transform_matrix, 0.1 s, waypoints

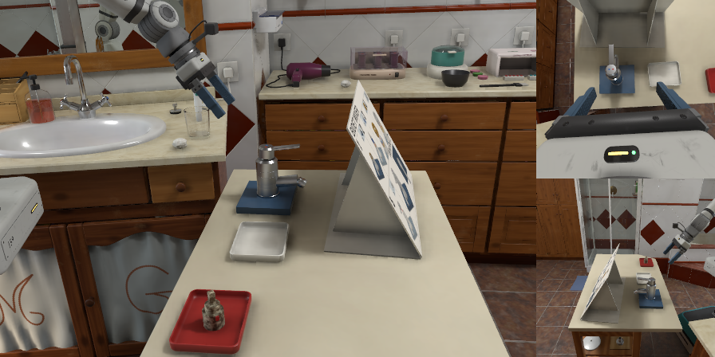R 627 114 260, 56 -14 -82, -24 -97 1, 110. Camera 589 -966 533, 11 91 -39, 99 -14 -4
matrix: 0.795 -0.244 0.555 0.627 -0.197 -0.970 -0.144 0.114 0.574 0.005 -0.819 0.260; gripper: 0.110

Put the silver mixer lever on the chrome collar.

done
